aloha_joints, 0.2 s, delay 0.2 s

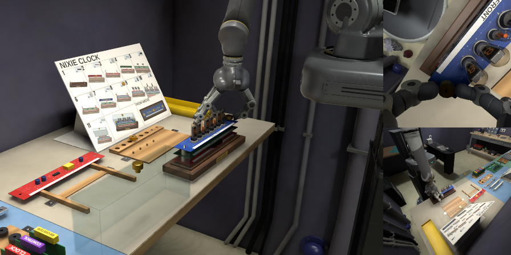R joints 33 36 9 136 -33 12 -20, 384 -150 89, 0 0 -100, 94 35 0, 22, tips 0 -24 158, 30 105 171, 0 21 160, -30 103 173. Torso joints 890. Base. Camera 135 1078 541, 27 -89 -36, -95 -30 3
[0.580, 0.625, 0.153, 2.368, -0.577, 0.205, -0.343, 0.14, 0.000, -0.024, 0.158, 0.030, 0.105, 0.171, 0.000, 0.021, 0.160, -0.030, 0.103, 0.173, 0.890, 0.000, 0.000, 0.000]

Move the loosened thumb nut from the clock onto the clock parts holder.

[0.492, 0.620, 0.059, 2.366, -0.263, 0.185, 0.052, 0.19, 0.000, -0.027, 0.158, 0.030, 0.118, 0.163, 0.000, 0.025, 0.160, -0.030, 0.117, 0.164, 0.890, 0.000, 0.000, 0.000]
